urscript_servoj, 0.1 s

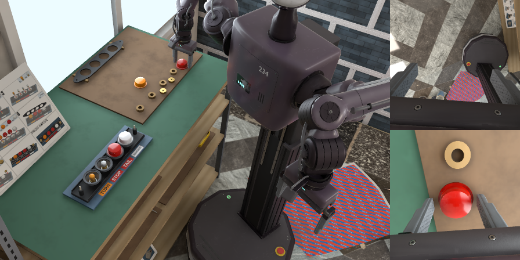R joints 50 131 -129 104 -18 11 37, -49 -580 30, 0 0 -100, 41 -91 0, 64. L joints 13 139 2 119 -77 50 120, 339 382 409, 0 0 -100, 0 -100 0, 110. Torso joints 825. Base. Camera 889 632 1247, -44 -51 -74, -79 61 5
servoj([0.8808, 2.2927, -2.2513, 1.8205, -0.3098, 0.1955, 0.6389]) # right
rq_move(107) # right
servoj([0.2242, 2.4289, 0.0408, 2.0799, -1.3470, 0.8729, 2.1005]) # left
rq_move(0) # left
set_torso([0.825])
set_base([0.000, 0.000, 0.0000])

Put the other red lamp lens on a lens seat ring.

servoj([0.8814, 2.2903, -2.2506, 1.8189, -0.3106, 0.1954, 0.6401]) # right
rq_move(162) # right
set_base([0.000, 0.000, 0.0001])
